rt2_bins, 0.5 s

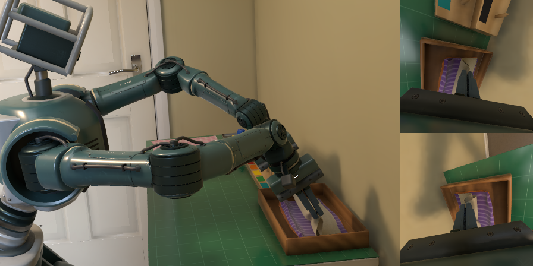R 613 -205 77, 49 -1 -87, -87 3 -49, 2. L 622 10 75, 48 -1 -88, 88 -2 48, 2. Base. Camera 237 -1355 582, 11 96 -25, 99 -13 -6

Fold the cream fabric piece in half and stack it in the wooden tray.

0 110 128 112 129 133 128 255 109 128 112 129 134 128 255 128 128 128
